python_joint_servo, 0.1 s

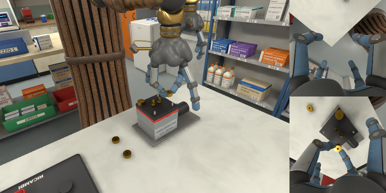R joints -80 48 65 69 -42 -93 -93, 553 268 177, -1 -1 -100, -41 91 0, 20, tips 0 -20 178, 116 0 177, 0 20 178, -115 0 177. L joints -42 -55 52 137 40 -95 123, 258 462 199, 0 0 -100, 40 -92 0, 126, tips 0 73 179, 73 0 179, 0 -73 179, -73 0 178. Torso joints 601. Camera 1040 97 472, -84 15 -52, 21 98 -5
right.servo_j([-1.392, 0.830, 1.138, 1.211, -0.737, -1.629, -1.615])
right.gripper.move(0.020)
right.move_thumb(0.000, -0.020, 0.178)
right.move_index(0.116, 0.000, 0.177)
right.move_middle(0.000, 0.020, 0.178)
right.move_ring(-0.115, 0.000, 0.177)
left.servo_j([-0.737, -0.953, 0.911, 2.397, 0.698, -1.658, 2.150])
left.gripper.move(0.126)
left.move_thumb(0.000, 0.073, 0.179)
left.move_index(0.073, 0.000, 0.179)
left.move_middle(0.000, -0.073, 0.179)
left.move_ring(-0.073, 0.000, 0.178)
torso.move(0.601)

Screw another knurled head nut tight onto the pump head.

right.servo_j([-1.382, 0.845, 1.128, 1.175, -0.739, -1.609, -1.593])
right.gripper.move(0.005)
right.move_thumb(0.000, -0.012, 0.174)
right.move_middle(0.000, 0.007, 0.171)
left.servo_j([-0.737, -0.952, 0.911, 2.398, 0.698, -1.659, 2.151])
